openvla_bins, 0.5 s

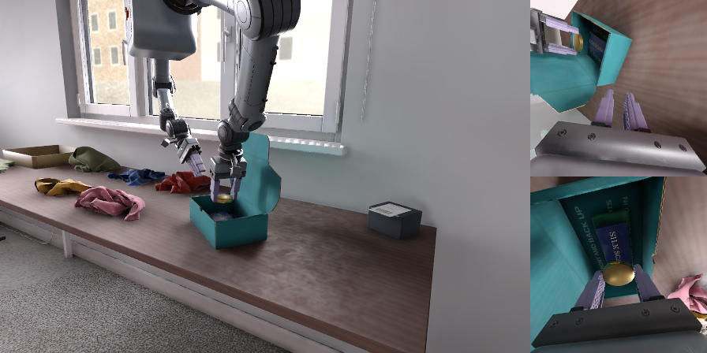R -123 56 944, -18 86 48, -88 8 -48, 52. L -241 -19 1156, 49 81 -33, -50 57 65, 22. Base. Camera 387, 4 -97 -23

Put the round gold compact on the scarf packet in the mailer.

126 157 135 128 128 128 135 128 128 128 128 128 128 59 128 128 128
